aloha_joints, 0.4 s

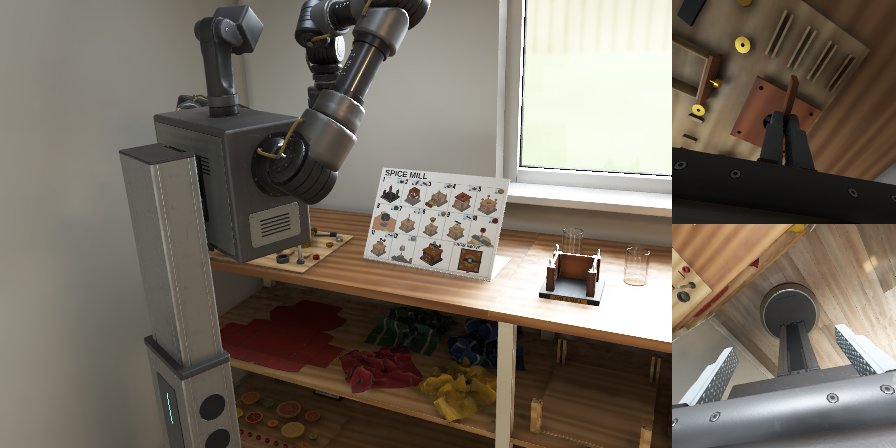R joints 141 7 -89 119 -66 47 -147, 315 -17 468, 0 0 -100, 0 -100 0, 110. L joints 98 68 -117 58 -75 13 30, 451 697 151, 0 0 -100, 77 64 0, 5. Torso joints 829. Base. Camera -553 -1210 755, 55 77 -33, 80 -60 -6
[1.715, 1.183, -2.035, 1.006, -1.315, 0.218, 0.528, 0.04, 2.470, 0.124, -1.558, 2.069, -1.147, 0.822, -2.573, 1.00, 0.829, 0.000, 0.000, 0.000]

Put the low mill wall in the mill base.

[1.714, 1.179, -2.033, 1.007, -1.316, 0.217, 0.532, 0.00, 2.470, 0.127, -1.558, 2.072, -1.147, 0.822, -2.573, 1.00, 0.829, 0.017, -0.001, -0.098]
